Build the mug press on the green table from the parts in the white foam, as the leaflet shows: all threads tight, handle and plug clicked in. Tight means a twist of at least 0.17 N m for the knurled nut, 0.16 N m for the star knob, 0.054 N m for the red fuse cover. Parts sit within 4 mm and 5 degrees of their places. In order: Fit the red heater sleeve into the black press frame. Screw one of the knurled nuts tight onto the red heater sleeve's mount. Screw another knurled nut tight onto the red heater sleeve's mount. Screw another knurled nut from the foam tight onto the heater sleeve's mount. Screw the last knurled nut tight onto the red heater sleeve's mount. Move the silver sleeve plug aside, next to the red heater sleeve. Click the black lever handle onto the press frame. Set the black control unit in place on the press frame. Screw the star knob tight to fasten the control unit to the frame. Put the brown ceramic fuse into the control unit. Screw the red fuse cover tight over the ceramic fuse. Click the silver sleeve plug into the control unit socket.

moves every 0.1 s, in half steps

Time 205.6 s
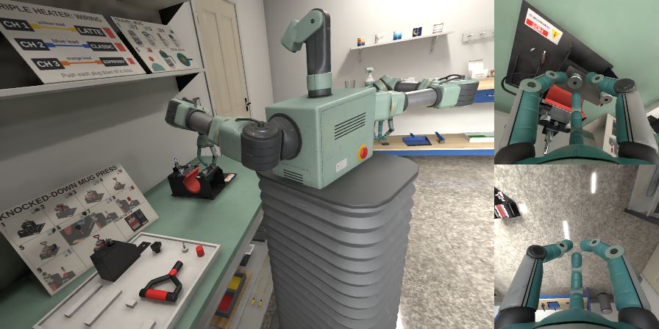C521 R648595521500600500443500582014t500485647i513508646m487507646e676542456 L438595518500600500566500424034t500525647i522488647m478487647e437523449

L500462497
hold
hold
L500496497
hold
hold
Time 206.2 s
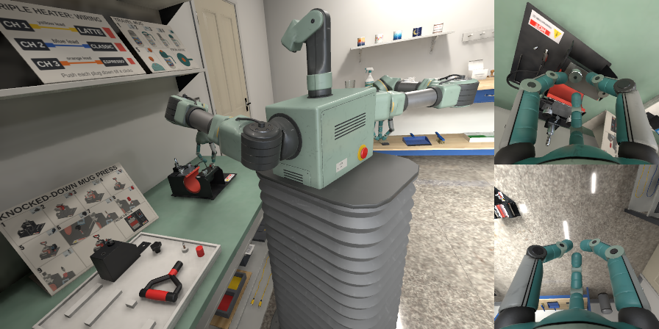C521 R648595520500600500443500582014t500485647i513508646m487507646e676542456 L438591518500600500566500424034t500525647i522488647m478487647e438520448

L501488496t500495500i496502500m503502500
L501480496t500488500i490506500m510506500
L501480496t500493500i494503500m506504500
Lt500493497i491505496m508505496
Lt500497500i496502500m503502500
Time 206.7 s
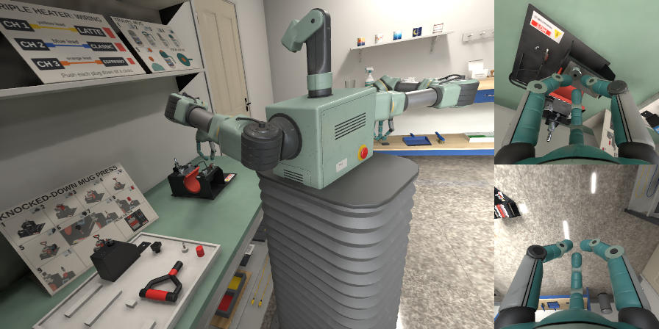C521 R648595520500600500443500582014t500485647i513508646m487507646e676542456 L438589518500600500566500424014t500515646i513493645m487492645e438519448

Lt500494498i493504497m506504497
Lt500488495i487508493m513508493
Lt500500501i500500501m500500501
Lt500499500i498501500m502501500 B503496501
Lt500502501i501499501m498498502 B510486502
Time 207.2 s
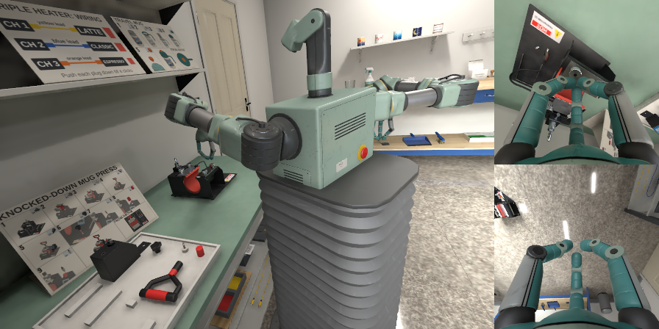C521 R648595521500600500443500582014t500485647i513507646m487507646e676542457 L438588518500600500566500425003t500510645i508496645m491495644e438519449

Lt500503501i503498502m497498502 B518474503
Lm497498502 B524465505
Li504498502 B526464505
L503498506 B522470504
B513482502
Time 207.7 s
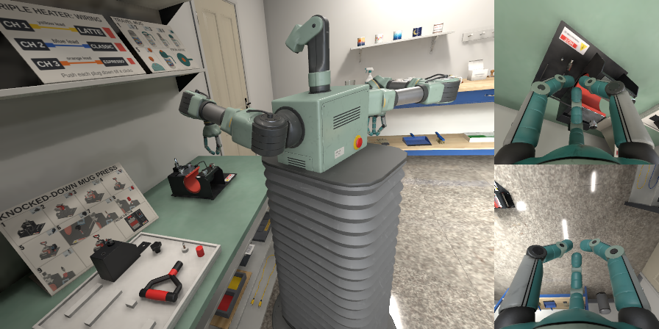C521 R652597546500600499442501581014t500485647i513508646m487507646e681542478 L443590540500600498567499426010t500513646i511494647m489493646e443519467

hold
hold
hold
hold
hold
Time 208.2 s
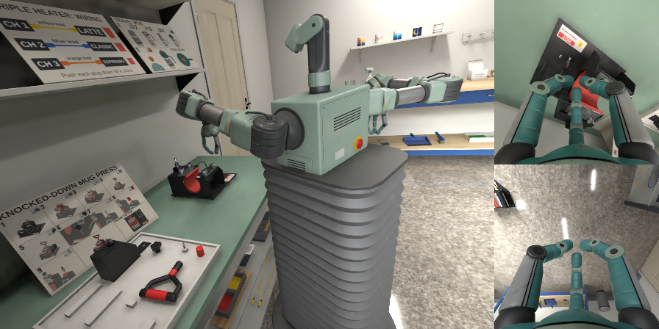C521 R652595542500600500442500581014t500485647i513507646m487507646e681542479 L442588536500600500567500426010t500513646i511494647m489493646e443519467

hold
hold
hold
hold
hold
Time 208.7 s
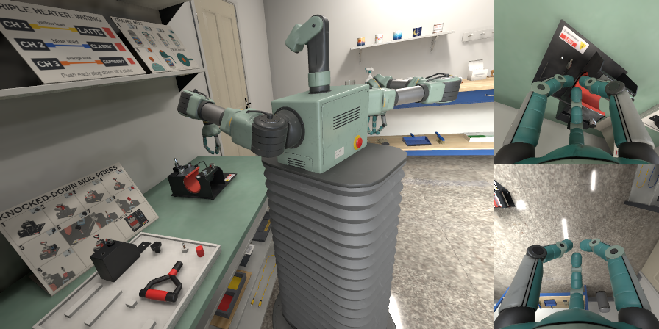C521 R652595543500600500442500581014t500485647i513508646m487507646e681542479 L442588537500600500567500426010t500513646i512494647m489493646e443519467

hold
hold
hold
L498504496504476498500
L496510496508450497500
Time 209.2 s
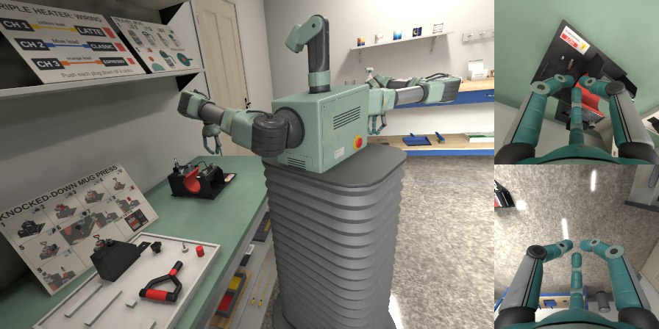C521 R652596544500600500442500581014t500485647i513508646m487507646e681542480 L442589538500600501572500430010t500513646i512494647m489493646e443519467

L493518496513420495500
L491522498515404495500
L493526499517394496500
L496526499518390501500
L496528499519388503500
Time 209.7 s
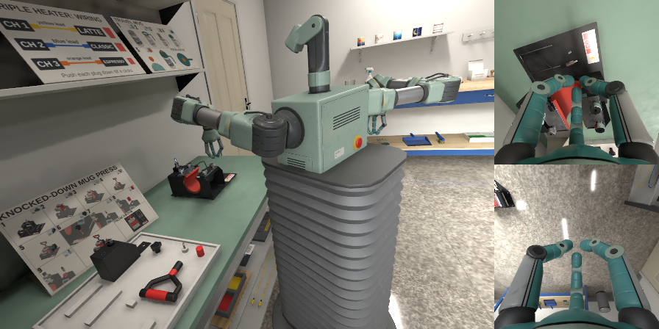C521 R652595544500600500442500581014t500485647i513508646m487507646e681542480 L441595538497599512600503494010t500513646i512494647m489493646e438522462

L497528500519388506500
L496534499517388508500
L496536502516390509500
L496536502513400509500
L496530502510412509500
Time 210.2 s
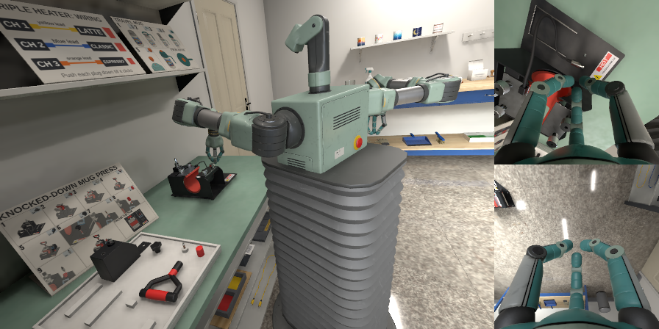C521 R652595544500600500442500581014t500485647i513508646m487507646e681542480 L439602539480597514575506566010t500513646i512494647m489493646e438524463

L497524500508432510500
L499520499506444508500
L499534499505436510500
L496550502503424511500
L493560502501432511500
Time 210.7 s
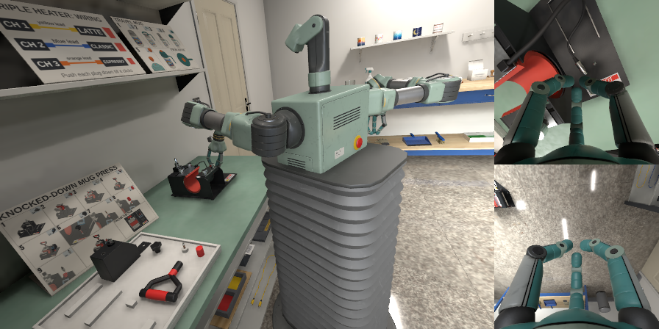C521 R652595543500600500442500581014t500485647i513508646m487507646e681542480 L438610540468595504533507594010t500513646i512494647m489493646e444529470

L490556502500452508500
L491538498500476506500
hold
hold
hold
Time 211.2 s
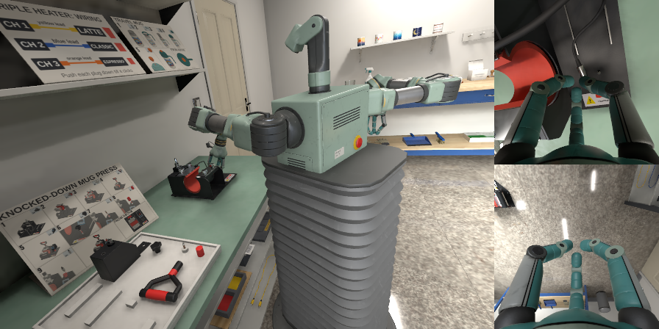C521 R652595543500600500442500581014t500485647i513508646m487507646e681542479 L437616540465594499518507598010t500513646i512494647m489493646e448535475

L500498497
hold
Lt500507499i499501500m501501501
hold
Lt500508499m501501500
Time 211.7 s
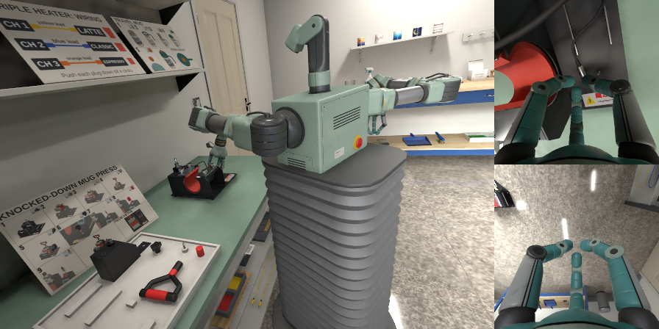C521 R652595544500600500442500581014t500485647i513508646m487507646e681542480 L437617540465594499518508598012t500518646i511494647m489494647e448535475

Lt500511501i499500500
Lt500513501
Lt500511501
hold
Lt500503500
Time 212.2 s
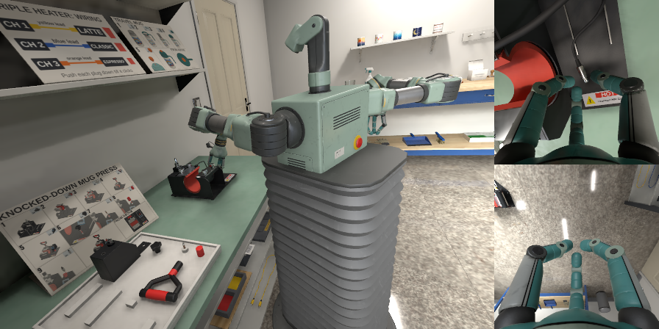C521 R652595544500600500442500581014t500485647i513507646m487507646e681542480 L437617540465594499518507598022t500534647i510494647m490494646e448535475

hold
hold
L491514495503510494500
L485530492502518489500
L481542491502518489500
L484540494501512493500
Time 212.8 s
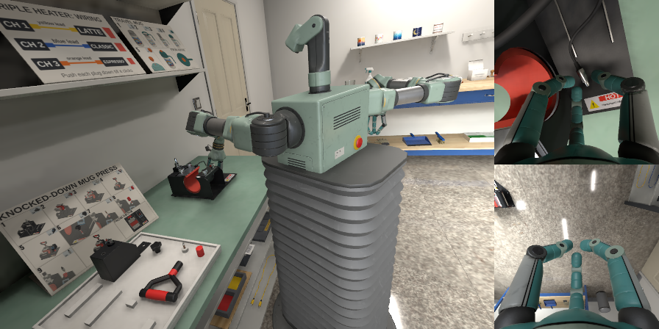C521 R652595544500600500442500581014t500485647i513508646m487507646e681542480 L435621539469595502525506597022t500534647i510494647m490494646e445538473

L486538495
L489532498
L493522499
hold
hold
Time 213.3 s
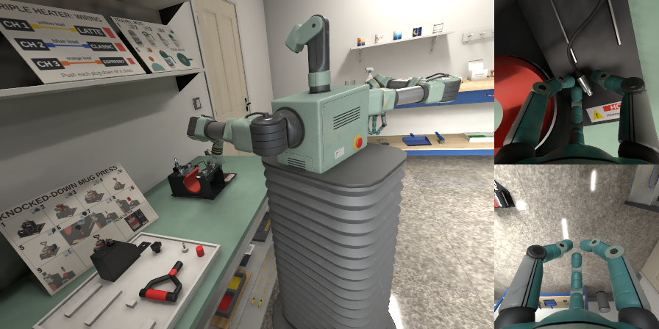C521 R652595544500600500442500581014t500485647i513508646m487507646e681542480 L433627539471596503528505596022t500534646i510494647m490494646e445543472

hold
Lt500496500i496502500m503502500
Lm504502500
Lt500495500i495503500
Lt500496500i495503499m504502500
Lt500496500m504502500
